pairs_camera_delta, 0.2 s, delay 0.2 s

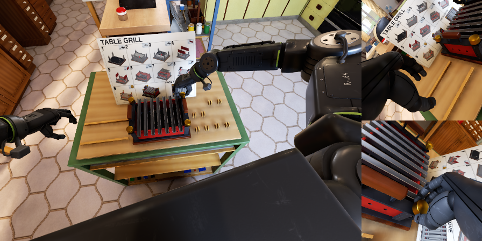R 8 -111 646, 0 51 86, -99 -10 6, 16, tips 5 24 103, 20 50 105, 2 54 105, -8 36 47, -18 35 43. L -363 26 465, 3 42 91, -30 87 -39, 40, tips 13 -13 104, 20 -66 105, 5 -66 105, -9 -34 55, -18 -32 50. Base. Head -18 59. Camera 628, 0 -51 -86

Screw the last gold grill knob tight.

R: position x=+0 y=-1 z=+0 rotation rx=+0.2 ry=+7.7 rz=+12.8 grip=-15 thumb thumb_x=+17 thumb_y=+29 thumb_z=-13 index index_x=-3 index_y=-13 index_z=-5 middle middle_x=+2 middle_y=-17 middle_z=-9 ring ring_x=+0 ring_y=+0 ring_z=+0 little little_x=+0 little_y=+0 little_z=+0 | L: position x=+0 y=+0 z=+0 grip=-1 thumb thumb_x=+0 thumb_y=+0 thumb_z=+0 index index_x=+0 index_y=+0 index_z=+0 middle middle_x=+0 middle_y=+0 middle_z=+0 little little_x=+0 little_y=+0 little_z=+0 | base forward=+0 left=+0 turn_left=+0.0
